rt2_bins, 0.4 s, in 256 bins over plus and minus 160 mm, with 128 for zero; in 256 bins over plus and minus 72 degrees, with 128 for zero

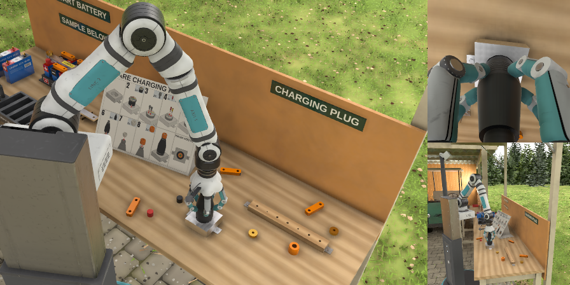R 157 -397 90, 0 -1 -100, 98 22 0, 51, tips 0 -32 146, 31 -10 146, 20 27 146, -20 28 145, -31 -10 146. Base. Camera -841 -476 1207, 76 5 -65, 11 -99 5

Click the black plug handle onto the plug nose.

0 128 129 123 128 128 128 197 128 128 128 128 128 128 128 128 128 128 129 129 128 127 129 128 128 128
